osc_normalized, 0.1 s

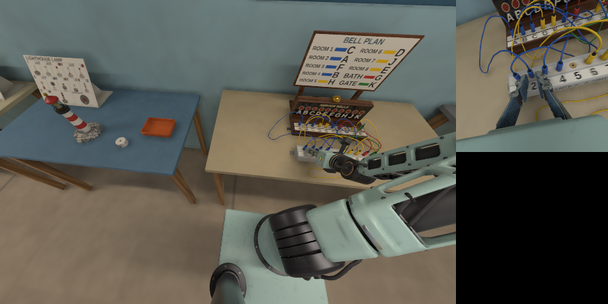R 445 -222 72, 72 1 -69, 1 -100 -1, 22. Base. Camera -10 143 686, 54 7 -84, 13 -99 0

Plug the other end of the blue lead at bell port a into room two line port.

[-0.057, 0.000, 0.084, -0.003, 0.061, 0.013, 0.68, 0.000, 0.000, 0.000]
